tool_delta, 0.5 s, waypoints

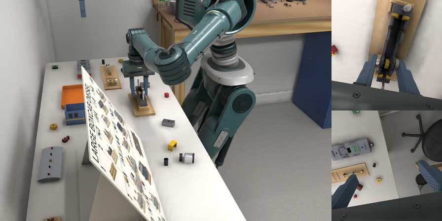R -367 405 1607, 0 100 0, -23 0 97, 110. L -95 596 1188, 1 100 0, -97 1 -24, 36. Base. Camera 1485, 0 49 87, 100 0 0

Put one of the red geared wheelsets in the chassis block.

R500500500 L500500504500500500513 B500500500
